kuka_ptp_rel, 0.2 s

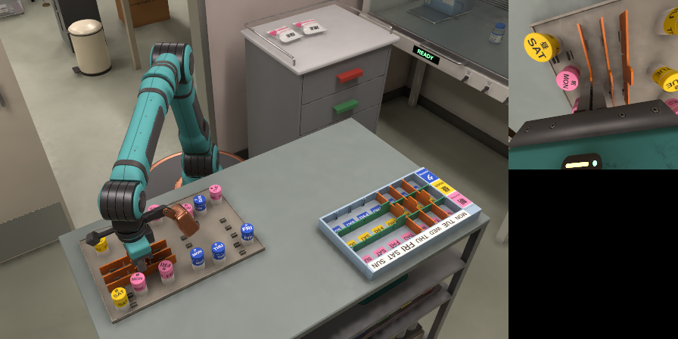R joints 42 17 81 0 82 -125, 629 -517 937, 0 0 -100, -99 12 0, 2. Base. Camera 1380 -734 1869, -60 46 -65, 62 79 -2

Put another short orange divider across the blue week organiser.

PTP_REL {A1 -0.93, A2 -0.44, A3 -2.84, A4 0.00, A5 3.40, A6 2.94}
GRIP(0.0)
